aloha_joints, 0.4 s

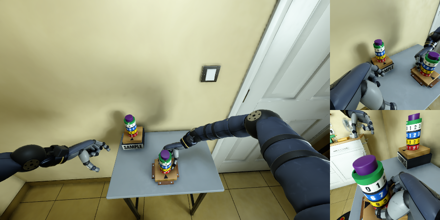R joints 82 19 -139 67 13 49 110, 453 -28 44, -65 35 -67, 47 88 0, 34, tips 15 13 125, 15 80 126, 6 45 63, -10 42 56, -22 41 51. L joints 110 84 -135 125 81 -23 38, 423 241 186, -10 -49 -87, -98 21 0, 51, tips 15 -2 124, 15 -92 125, 6 -44 74, -10 -41 66, -21 -39 60. Torso joints 740. Base. Camera 135 -5 681, 76 -4 -64, -6 -100 0
[1.920, 1.470, -2.350, 2.189, 1.417, -0.394, 0.661, 0.53, 0.015, -0.002, 0.124, 0.015, -0.092, 0.125, 0.006, -0.044, 0.074, -0.010, -0.041, 0.066, -0.021, -0.039, 0.060, 1.426, 0.326, -2.433, 1.162, 0.232, 0.854, 1.922, 0.36, 0.015, 0.013, 0.125, 0.015, 0.080, 0.126, 0.006, 0.045, 0.063, -0.010, 0.042, 0.056, -0.022, 0.041, 0.051, 0.740, 0.000, 0.000, 0.000]

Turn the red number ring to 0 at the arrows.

[1.920, 1.471, -2.350, 2.189, 1.420, -0.394, 0.658, 0.53, 0.015, -0.001, 0.124, 0.015, -0.091, 0.125, 0.006, -0.044, 0.074, -0.010, -0.041, 0.066, -0.021, -0.039, 0.059, 1.318, 0.198, -2.281, 0.854, -0.085, 1.191, 2.003, 0.20, 0.014, 0.025, 0.123, 0.016, 0.068, 0.124, 0.006, 0.045, 0.063, -0.011, 0.042, 0.057, -0.021, 0.041, 0.052, 0.739, 0.000, 0.000, 0.000]
